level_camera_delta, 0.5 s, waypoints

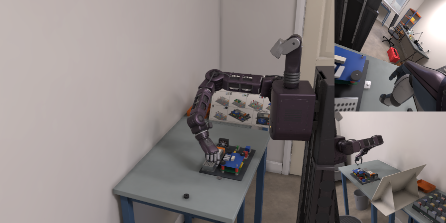R 156 897 1419, 1 100 1, 56 0 -83, 25, tips 13 14 104, 12 66 105, 5 37 62, -8 34 56, -18 32 50. Base. Camera 992, -2 41 91, 100 5 0

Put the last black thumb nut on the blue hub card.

R410514414500586501501t500500500i500500500m499500500r500500499l500500500 B500500500
